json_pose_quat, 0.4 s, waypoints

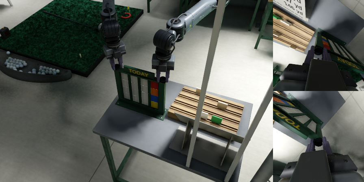R 295 -91 262, 0 0 -100, 76 -65 0, 28. L 295 151 263, 0 0 -100, 28 -96 0, 29. Base. Camera 1054 428 1022, -61 -34 -72, -43 90 -6
{"right": {"position": [0.295, -0.091, 0.262], "rotation": [0.000, 0.908, 0.420, 0.000], "gripper": 0.028}, "left": {"position": [0.295, 0.151, 0.263], "rotation": [0.000, -0.990, -0.144, 0.001], "gripper": 0.029}, "base": [0.000, 0.000, 0.000]}

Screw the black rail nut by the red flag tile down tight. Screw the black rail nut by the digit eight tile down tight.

{"right": {"position": [0.294, -0.091, 0.262], "rotation": [0.000, 1.000, 0.001, 0.001], "gripper": 0.000}, "left": {"position": [0.295, 0.150, 0.263], "rotation": [0.001, -0.956, 0.294, 0.001], "gripper": 0.000}}
